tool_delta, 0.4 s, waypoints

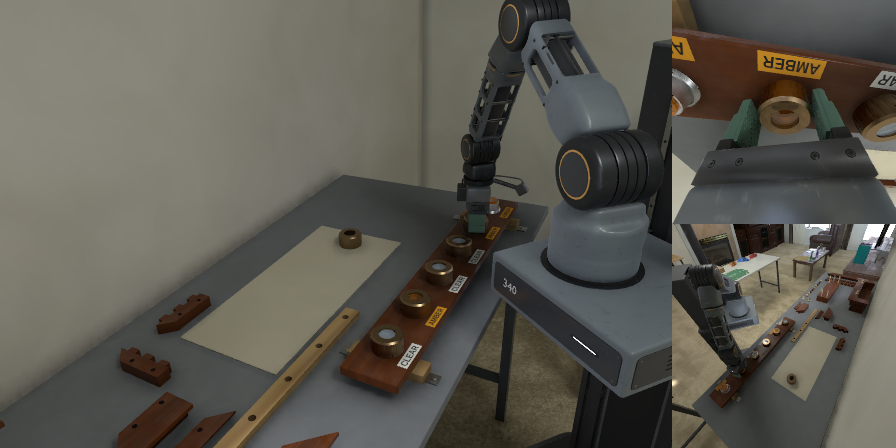R 306 609 1191, 0 100 0, -20 0 -98, 65. Base. Camera 1474, -3 45 89, 100 6 0

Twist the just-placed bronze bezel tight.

R500500500500500461488 B500500500
